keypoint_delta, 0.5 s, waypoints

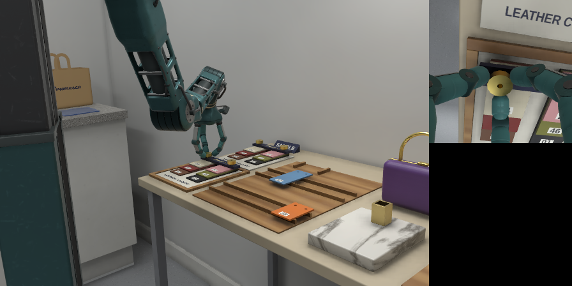R -35 349 1283, 0 100 0, 30 0 -95, 25, tips 0 -22 151, 17 10 152, -18 10 152. Base. Camera 1193, -1 24 97, 100 4 0

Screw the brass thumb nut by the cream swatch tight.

R501500501473500468524500531t500502501i499500501m501499501 B500500500
